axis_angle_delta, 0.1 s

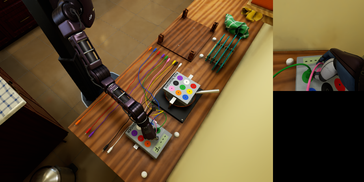R 545 -568 86, 40 12 -91, 35 -94 3, 12, tips 12 22 104, 13 57 105, 5 36 57, -8 34 55, -18 32 50. Base. Camera 476 -764 942, -7 46 -89, 99 12 -2

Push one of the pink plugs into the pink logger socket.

position: -0.1 0.3 -1.7; rotation: 0.98 0.18 0.10 1.5; gripper: 1.3; thumb: 0.0 0.0 0.0; index: 0.0 0.0 0.0; middle: 0.0 0.2 1.0; ring: 0.0 0.0 -0.1; little: 0.0 0.0 0.0
base: 0.0 0.0 0.0
